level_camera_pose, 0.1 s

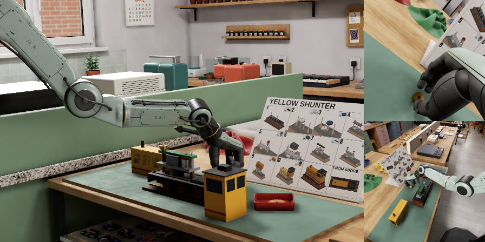R 121 489 1824, 4 100 3, 71 -5 71, 24, tips 19 34 148, 30 76 149, 8 79 150, -13 49 77. Camera 532, -1 17 99, 100 4 0
R530622706504600503571495571024t500500500i500500500m500500500r500500500

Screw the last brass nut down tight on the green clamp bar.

R530622706504600503571495571032t500496500i500505500m500503500r500499501
